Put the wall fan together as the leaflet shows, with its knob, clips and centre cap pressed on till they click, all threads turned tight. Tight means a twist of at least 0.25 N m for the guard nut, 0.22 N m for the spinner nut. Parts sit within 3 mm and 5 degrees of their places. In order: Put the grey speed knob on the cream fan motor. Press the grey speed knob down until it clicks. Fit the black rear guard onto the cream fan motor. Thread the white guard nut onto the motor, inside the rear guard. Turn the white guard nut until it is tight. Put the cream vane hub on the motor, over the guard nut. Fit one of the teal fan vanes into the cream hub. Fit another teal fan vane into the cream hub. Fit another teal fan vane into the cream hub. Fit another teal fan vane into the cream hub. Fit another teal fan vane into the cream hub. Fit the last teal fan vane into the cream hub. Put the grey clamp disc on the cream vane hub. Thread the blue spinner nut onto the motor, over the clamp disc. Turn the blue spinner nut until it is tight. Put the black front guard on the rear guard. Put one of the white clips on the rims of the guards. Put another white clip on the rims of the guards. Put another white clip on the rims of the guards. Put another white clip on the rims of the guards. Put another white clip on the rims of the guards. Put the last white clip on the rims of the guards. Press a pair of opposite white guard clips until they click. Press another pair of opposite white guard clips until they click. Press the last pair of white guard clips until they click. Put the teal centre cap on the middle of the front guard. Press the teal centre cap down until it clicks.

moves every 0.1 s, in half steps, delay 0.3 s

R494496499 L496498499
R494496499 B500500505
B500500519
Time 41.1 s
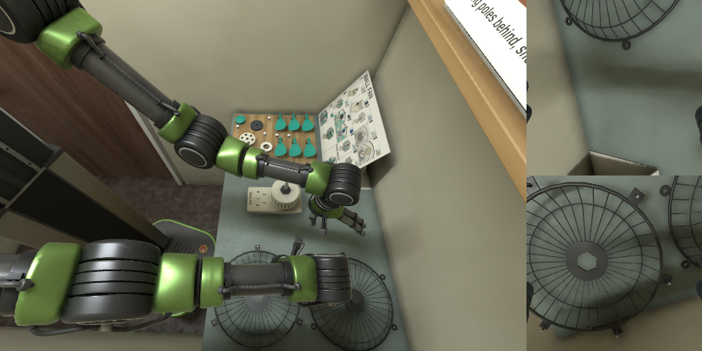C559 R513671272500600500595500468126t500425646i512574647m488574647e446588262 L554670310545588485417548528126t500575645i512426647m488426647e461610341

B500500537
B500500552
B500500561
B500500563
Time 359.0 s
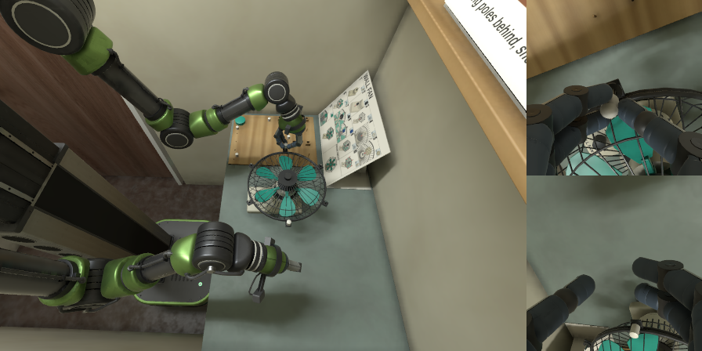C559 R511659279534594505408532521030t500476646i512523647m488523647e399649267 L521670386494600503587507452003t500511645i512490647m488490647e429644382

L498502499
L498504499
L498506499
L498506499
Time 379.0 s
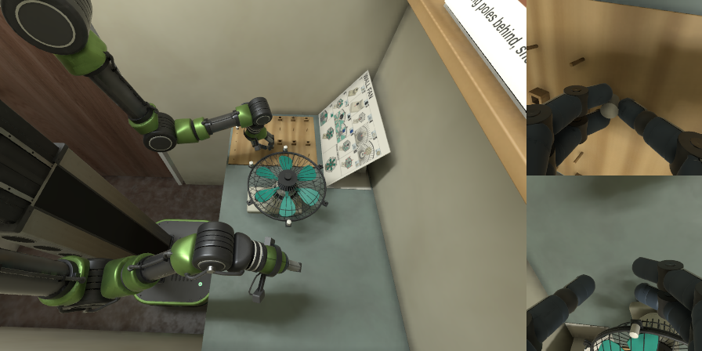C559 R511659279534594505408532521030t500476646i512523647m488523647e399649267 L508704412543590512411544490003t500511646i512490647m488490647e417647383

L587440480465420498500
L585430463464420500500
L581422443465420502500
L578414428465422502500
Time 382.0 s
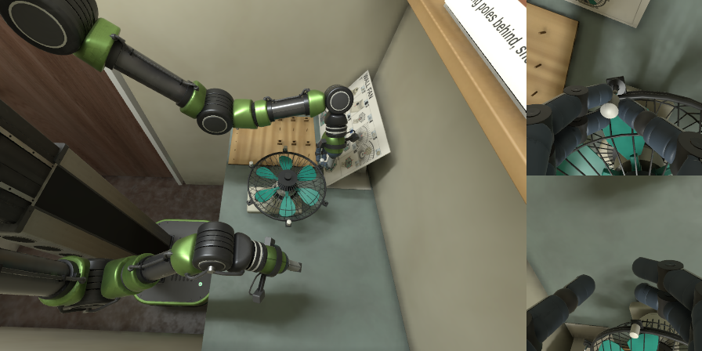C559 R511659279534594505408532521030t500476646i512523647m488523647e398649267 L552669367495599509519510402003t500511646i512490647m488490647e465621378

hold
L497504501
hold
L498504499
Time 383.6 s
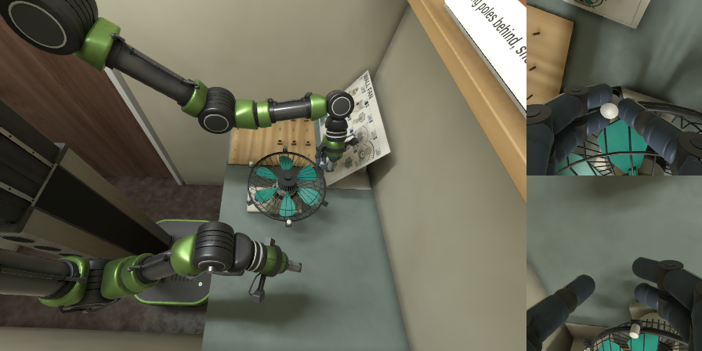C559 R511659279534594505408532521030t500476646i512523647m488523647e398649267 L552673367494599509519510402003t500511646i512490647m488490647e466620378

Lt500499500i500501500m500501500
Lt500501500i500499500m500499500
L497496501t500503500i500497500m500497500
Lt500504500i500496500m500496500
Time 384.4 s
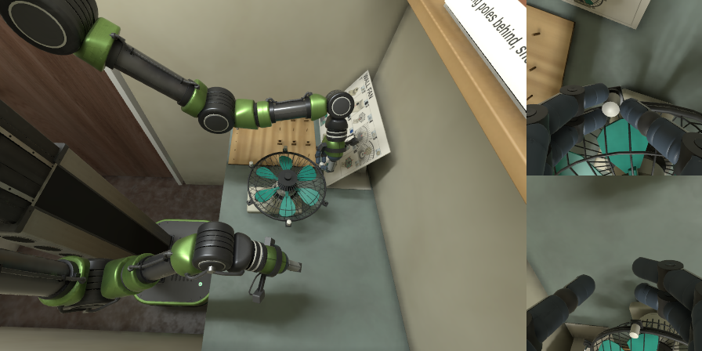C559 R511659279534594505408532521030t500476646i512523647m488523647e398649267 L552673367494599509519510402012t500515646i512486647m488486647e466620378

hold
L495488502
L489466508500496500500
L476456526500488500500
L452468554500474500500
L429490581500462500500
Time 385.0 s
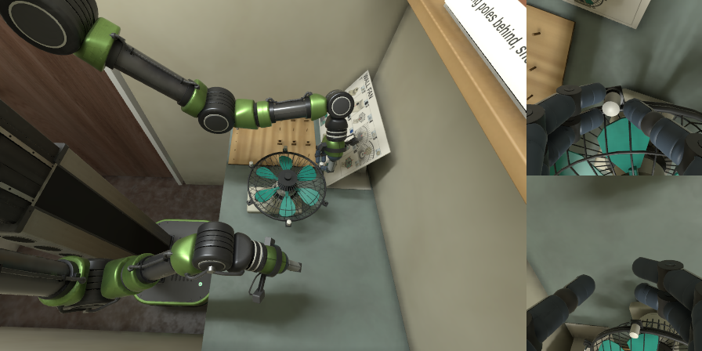C559 R511659279534594505408532521030t500476646i512523647m488523647e398649267 L552672367494599509519510402014t500516646i512485647m488485647e465621378

L414510597501456498500
L408522601501454498500
L405530602500452500500
L402534598500452500500
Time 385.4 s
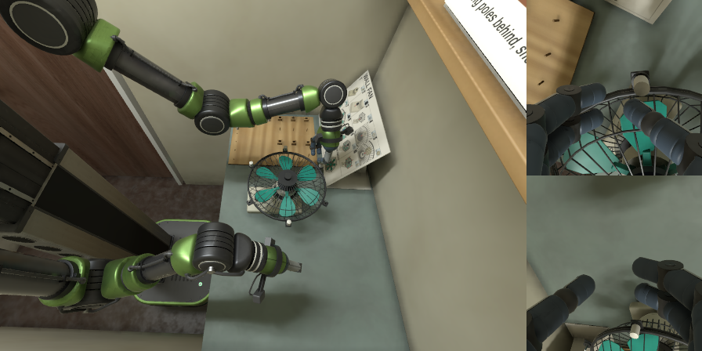C559 R511659279534594506408532521030t500476646i512523647m488523647e398649267 L545668376493599508533510406014t500516646i512485647m488485647e456629382

L401540595502452501500
L401544591503454499500
L401546588503454499500
L399546587503452499500
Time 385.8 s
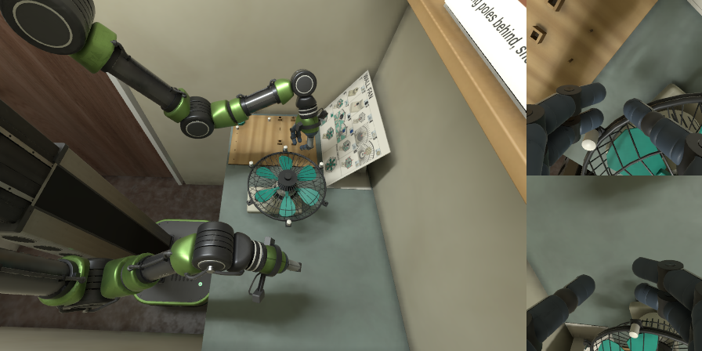C559 R511659279534594505408532521030t500476646i512523647m488523647e399649267 L530672392492600506556509418014t500516646i512485647m488485647e440638387

L398546585502452501500
L399544583502452501500
L399542583503452499500
L399540583503452499500
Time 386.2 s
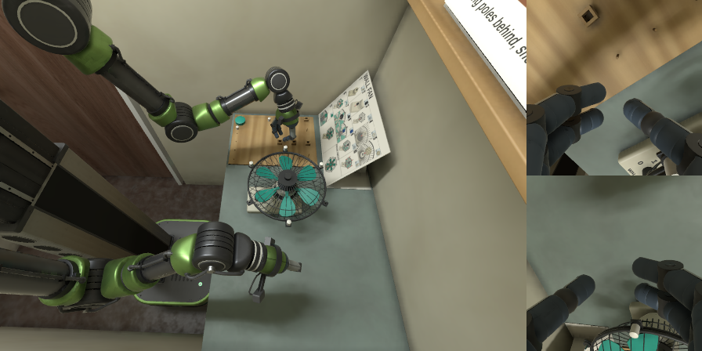C559 R511659279534594505408532521030t500476646i512523647m488523647e399649267 L514680407491600504576509435014t500516646i512485647m488485647e425645387

L397538582503452499500
L396540584503452499500
L395542586503454499500
L397542586502456501500
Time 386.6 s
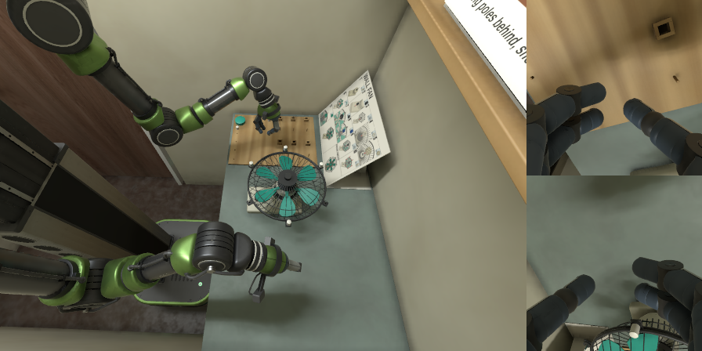C559 R511659279534594505408532521030t500476646i512523647m488523647e399649267 L498687420491600502590509458014t500516646i512485647m488485647e412648385

L401544586502458501500
L410540582502460501500
L424534569502466501500
L442526551502476501500
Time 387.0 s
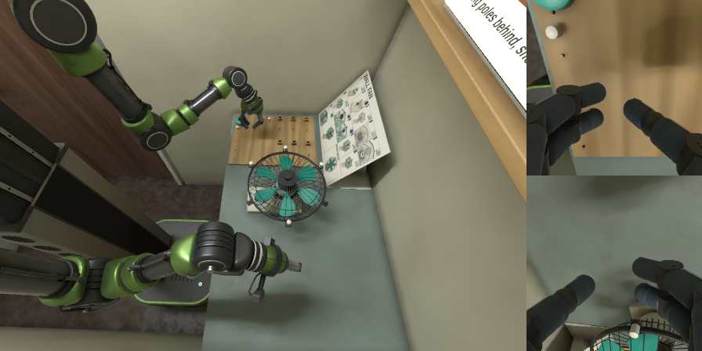C559 R511659279534594505408532521030t500476646i512523647m488523647e399649267 L482694434491600500598509482014t500516646i512485647m488485647e403649382

L465514529502486501500
hold
hold
hold
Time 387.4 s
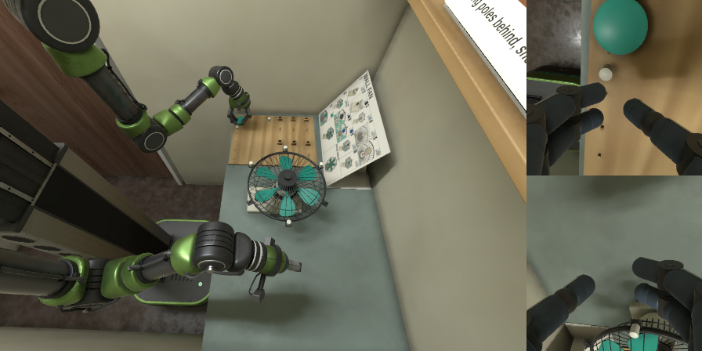C559 R511659279534594505408532521030t500476646i512523647m488523647e399649267 L470699445491600498600509500014t500516646i512485647m488485647e401649381

hold
L500526500t500503500i500498500m500498500
L500552500
L500566500
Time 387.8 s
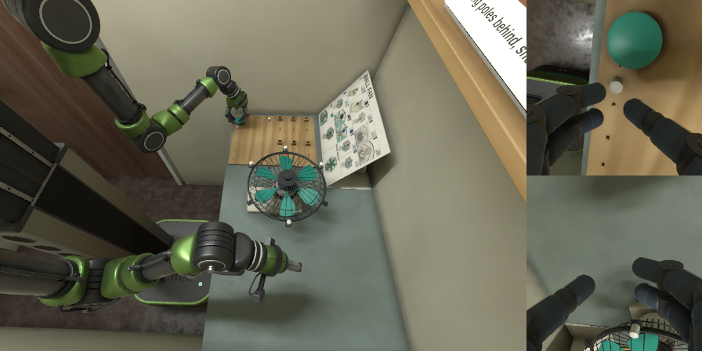C559 R511659279534594505408532521030t500476646i512523647m488523647e399649267 L469700446490600499600510502014t500516646i512485647m488485647e401649381

L498560499
L498538499
hold
L498506499
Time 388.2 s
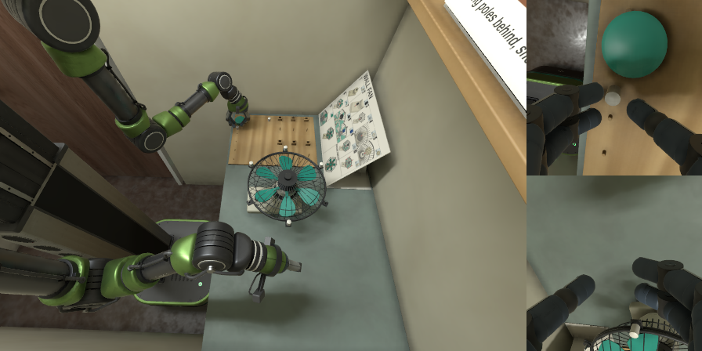C559 R511659279534594505408532521030t500476646i512523647m488523647e399649267 L469708446490599499599510502019t500519646i512483647m488483647e401649381

hold
hold
Lt500495500i500505500m500505500
Li500506500m500506500
Lt500494500i500506500m500506500
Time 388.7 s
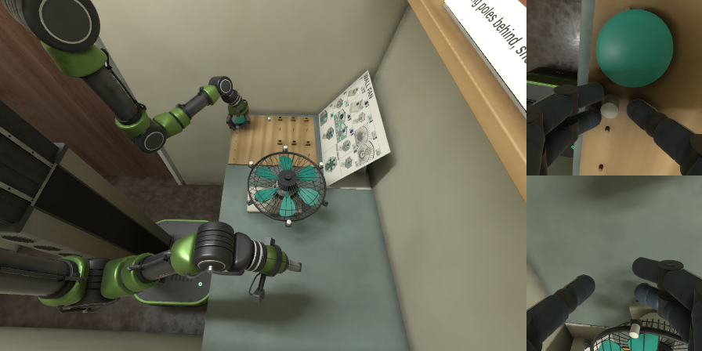C559 R511659279534594505408532521030t500476646i512523647m488523647e399649267 L469711446490600499600510502019t500519646i512483647m488483647e401649381

Lt500494500i500506500m500506500
Lt500495500i500506500m500506500
Lt500499499i500507499m500507499
Lt500497498i500503498m500503498
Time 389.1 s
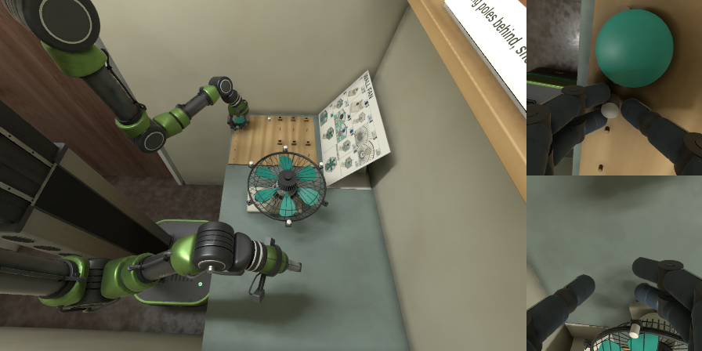C559 R511659279534594505408532521030t500476646i512523647m488523647e399649267 L469711446490600499600510502006t500512646i512489647m488489647e401649381

Lt500496498
L500496496
L498478481500504500500
L500458460501508498500i500503499
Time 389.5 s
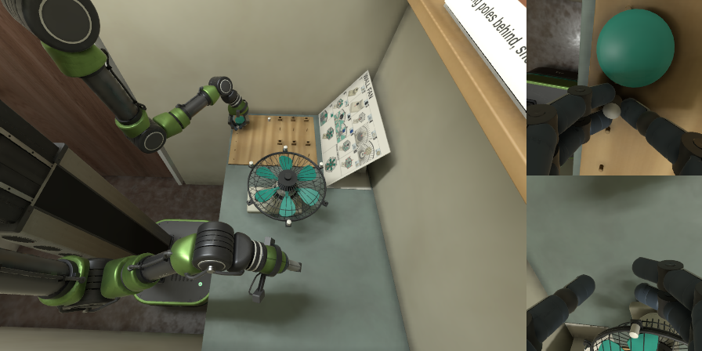C559 R511659279534594505408532521030t500476646i512523647m488523647e399649267 L469711446490600499600510502004t500512645i512491647m488491647e401649381

L501442428501514498500
L502436400500518500500
L505436381500520500500
L505438372499522502500
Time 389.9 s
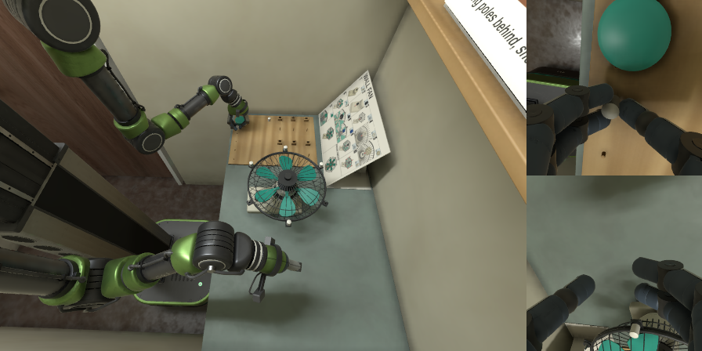C559 R511659279534594505408532521030t500476646i512523647m488523647e399649267 L470706441491600500600509498004t500511645i512491647m488491647e399649378

L506438370500524500500
L506438370498524499500
L509438370498524499500
L510436370497524501500
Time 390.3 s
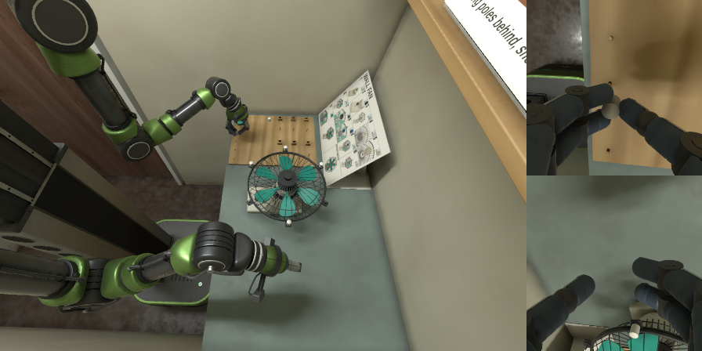C559 R511659279534594505408532521030t500476646i512523647m488523647e399649267 L471696422490600502599510486004t500511645i512491647m488491647e390649371

L512436371497524501500
L512436371497524501500
L515438370497522501500
L516440369497522501500
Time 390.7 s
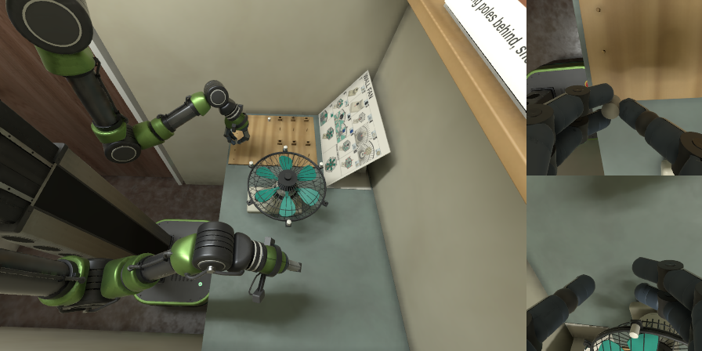C559 R511659279534594505408532521030t500476646i512523647m488523647e399649267 L473686401490600503596510473004t500511645i512491647m488491647e384648371

L519444368497522501500
L519448366498522499500
L523454363498522499500
L526458363496522498500
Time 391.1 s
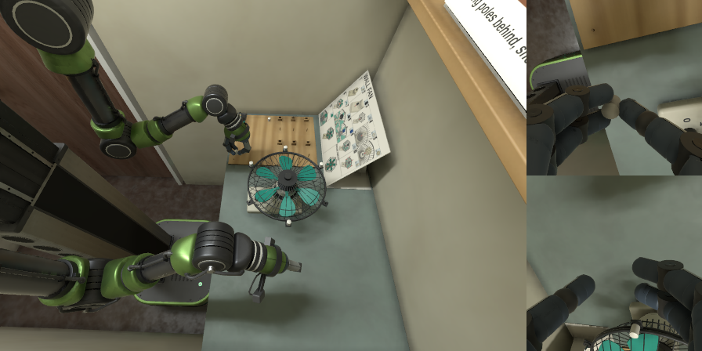C559 R511659279534594505408532521030t500476646i512523647m488523647e399649267 L475677380490599504592510462004t500511645i512491647m488491647e384648375

L530462363497524501500
L533466362497524501500
L535472363497524501500
L535476367497522501500
